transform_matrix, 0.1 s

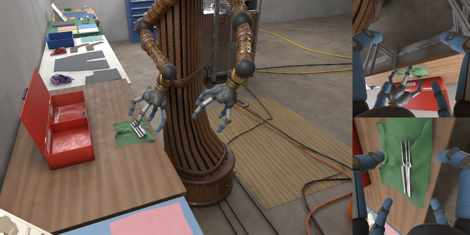R -51 -571 902, -32 -42 -85, 93 4 -38, 149, tips 0 -84 179, 84 0 179, 0 84 179, -84 0 179. L 272 -496 973, -49 -15 -86, 79 -50 -36, 160, tips 0 89 179, 90 0 179, 0 -90 179, -90 0 179. Base. Camera 654 -1505 1599, -42 75 -51, 88 47 -3
right matrix: -0.196 0.926 -0.323 -0.051 0.905 0.044 -0.422 -0.571 -0.377 -0.376 -0.847 0.902; gripper: 0.149; thumb: 0.000 -0.084 0.179; index: 0.084 0.000 0.179; middle: 0.000 0.084 0.179; ring: -0.084 0.000 0.179
left matrix: 0.371 0.789 -0.489 0.272 0.854 -0.497 -0.153 -0.496 -0.364 -0.361 -0.859 0.973; gripper: 0.160; thumb: 0.000 0.089 0.179; index: 0.090 0.000 0.179; middle: 0.000 -0.090 0.179; ring: -0.090 0.000 0.179
base: 0.000 0.000 0.000

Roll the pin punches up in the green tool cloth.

right matrix: -0.195 0.927 -0.321 -0.048 0.907 0.046 -0.419 -0.570 -0.374 -0.373 -0.849 0.901; gripper: 0.143; thumb: 0.000 -0.080 0.179; index: 0.082 0.000 0.179; middle: 0.000 0.082 0.179; ring: -0.082 0.000 0.179
left matrix: 0.370 0.790 -0.489 0.272 0.855 -0.495 -0.154 -0.496 -0.364 -0.361 -0.859 0.973; gripper: 0.159; thumb: 0.000 0.090 0.179; index: 0.090 0.000 0.178; middle: 0.000 -0.089 0.178; ring: -0.090 0.000 0.178
